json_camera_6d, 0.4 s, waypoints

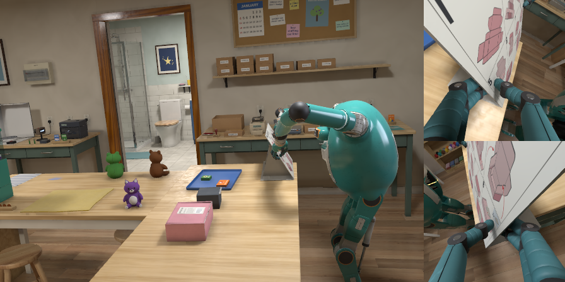R 450 0 2685, -11 83 -54, -85 21 48, 0, tips 0 -8 145, 12 8 147, -12 8 146. L 386 83 2313, 12 52 85, 94 -33 7, 0, tips 0 7 145, 12 -9 147, -12 -8 146. Base. Camera 732, -8 -98 -21
{"right": {"position": [0.450, 0.000, 2.685], "rotation": [-0.513, -0.515, -0.687, -0.852, 0.206, 0.482], "gripper": 0.000, "thumb": [0.000, -0.008, 0.145], "index": [0.012, 0.008, 0.147], "middle": [-0.012, 0.008, 0.146]}, "left": {"position": [0.386, 0.083, 2.313], "rotation": [-0.316, -0.789, 0.528, 0.941, -0.331, 0.069], "gripper": 0.000, "thumb": [0.000, 0.007, 0.145], "index": [0.012, -0.009, 0.147], "middle": [-0.012, -0.008, 0.146]}, "base": [0.000, 0.000, 0.000]}

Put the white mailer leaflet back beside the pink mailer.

{"right": {"position": [0.448, -0.018, 2.681], "rotation": [-0.513, -0.515, -0.687, -0.852, 0.205, 0.483], "gripper": 0.000, "thumb": [0.000, 0.006, 0.138], "index": [0.012, -0.004, 0.141], "middle": [-0.012, -0.003, 0.141]}, "left": {"position": [0.384, 0.065, 2.309], "rotation": [-0.316, -0.789, 0.528, 0.941, -0.330, 0.070], "gripper": 0.000, "thumb": [0.000, -0.008, 0.137], "index": [0.012, 0.003, 0.141], "middle": [-0.012, 0.003, 0.141]}, "base": [0.000, 0.000, 0.000]}
